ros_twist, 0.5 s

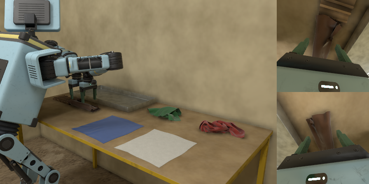R 396 -139 872, 0 -1 -100, -100 1 0, 88. L 395 -22 874, 1 -1 -100, 100 0 1, 88. Base. Camera -660 -1459 1366, 74 62 -26, 65 -76 1

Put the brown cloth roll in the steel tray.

right_twist: {linear: {x: 0.006, y: 0.001, z: -0.004}, angular: {x: 0.00, y: 0.00, z: 0.00}}
right_gripper: {position: 0.098}
left_twist: {linear: {x: 0.006, y: 0.002, z: -0.004}, angular: {x: 0.00, y: 0.00, z: 0.00}}
left_gripper: {position: 0.098}
cmd_vel: {linear: {x: 0.000, y: 0.000}, angular: {z: 0.000}}
